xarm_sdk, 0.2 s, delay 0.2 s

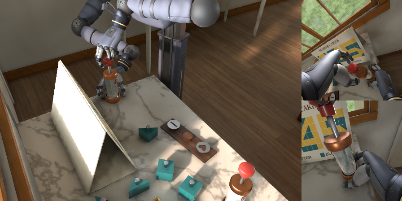R 477 94 18, 51 55 -67, 76 -64 5, 81, tips 15 -2 125, 24 94 125, 6 94 125, -10 41 61, -21 40 56. L 480 98 203, 0 0 -100, -100 0 0, 61, tips 15 -9 124, 24 -85 125, 6 -85 125, -10 -41 61, -21 -39 56. Base. Camera 1091 816 787, -59 -48 -65, -63 77 0
right.set_servo_cartesian([477.1, 94.2, 18.4, 175.5, -48.1, 53.2])
right.set_gripper_position(714)
right.move_thumb(14.6, -1.6, 124.6)
right.move_index(23.6, 93.9, 125.4)
right.move_middle(6.0, 94.2, 125.2)
right.move_ring(-10.1, 41.2, 60.9)
right.move_little(-21.4, 39.5, 56.5)
left.set_servo_cartesian([479.6, 98.3, 202.5, 180.0, 0.1, -89.9])
left.set_gripper_position(542)
left.move_thumb(14.9, -8.6, 124.2)
left.move_index(23.7, -84.8, 125.4)
left.move_middle(5.9, -84.7, 125.1)
left.move_ring(-9.6, -41.3, 60.9)
left.move_little(-21.5, -39.4, 56.1)
base.move(0.0, 0.0, 0.0)

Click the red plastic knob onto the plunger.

right.set_servo_cartesian([471.4, 88.0, 29.4, 175.5, -48.1, 53.2])
right.set_gripper_position(708)
right.move_thumb(14.6, -0.4, 124.6)
right.move_middle(5.9, 95.3, 125.1)
right.move_ring(-10.1, 40.8, 63.5)
right.move_little(-21.4, 39.5, 58.5)
left.set_servo_cartesian([480.0, 98.5, 214.1, 179.9, 0.0, -89.9])
left.set_gripper_position(539)
left.move_thumb(14.9, -8.8, 124.2)
left.move_index(23.7, -84.3, 125.4)
left.move_middle(5.9, -84.4, 125.1)
left.move_ring(-9.7, -39.3, 64.9)
left.move_little(-21.4, -39.4, 58.1)
